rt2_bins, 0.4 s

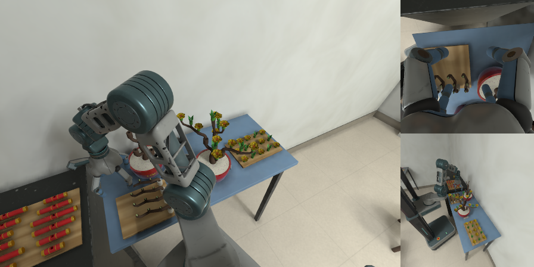R 523 42 144, 0 -1 -100, 37 -93 1, 114, tips 0 -65 158, 67 0 158, 0 68 158, -67 0 158. Base. Head -45 44. Camera -2 105 789, 51 -51 -69, -71 -71 0

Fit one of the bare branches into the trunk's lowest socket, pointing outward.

0 61 114 134 131 138 112 128 128 140 128 118 128 128 128 118 128 138 128 128 128 128 128 128 128
